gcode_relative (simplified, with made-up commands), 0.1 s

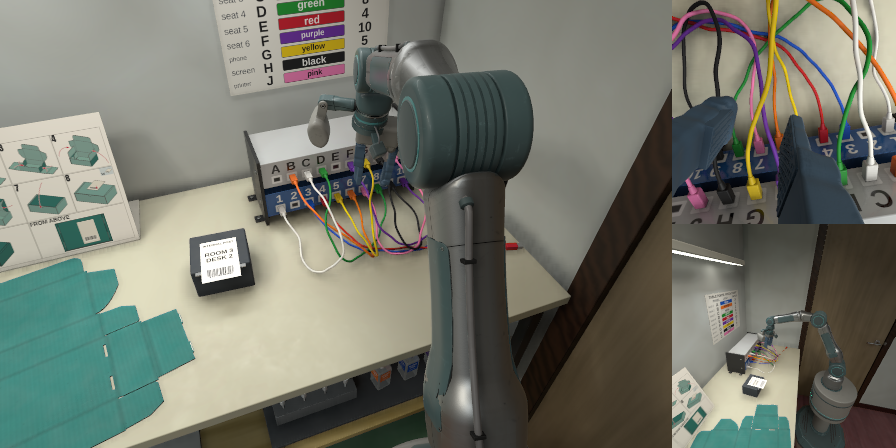R 647 -41 172, 15 5 -99, 33 94 10, 38. Base. Camera -94 175 724, 73 -15 -67, -22 -97 -2

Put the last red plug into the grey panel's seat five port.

G91 G1 X-8.3 Y-19.0 Z-1.5 A0.3 B-0.3 C-3.9 S38.4
